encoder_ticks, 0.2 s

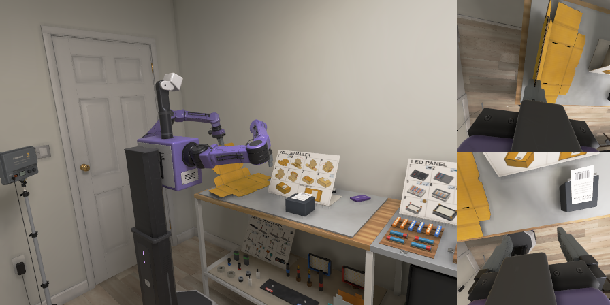R joints 114 80 82 120 -45 -116 79, 441 -332 271, 14 0 -99, 0 -100 0, 94. L joints 130 20 38 67 -15 -80 44, 645 184 296, 16 -13 -98, -4 -99 13, 2. Torso joints 804. Base. Camera -808 -1257 655, 71 67 -20, 68 -73 -6
3343,2954,2977,3414,1536,725,2952,94,3530,2272,2477,2805,1882,1140,2546,2,804,0,0,2048

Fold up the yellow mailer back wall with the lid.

3343,2951,2976,3413,1535,726,2952,94,3523,2312,2525,2754,1915,1035,2385,0,804,0,0,2048
